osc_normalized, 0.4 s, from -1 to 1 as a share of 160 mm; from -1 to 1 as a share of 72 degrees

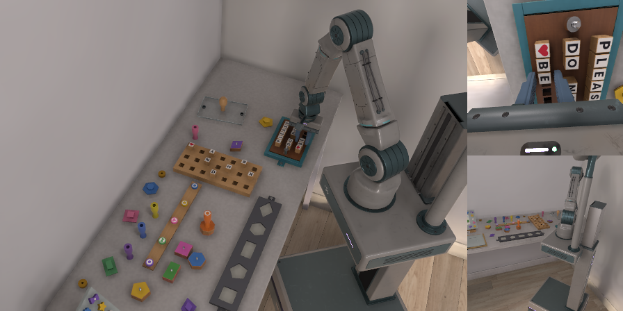R 150 -346 40, 0 0 -100, 81 -59 0, 28. Base. Camera 771 822 1413, -19 -63 -75, -97 24 5

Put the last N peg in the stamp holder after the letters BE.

[0.028, 0.005, 0.141, -0.002, 0.002, -0.038, 0.50, 0.000, 0.000, 0.000]
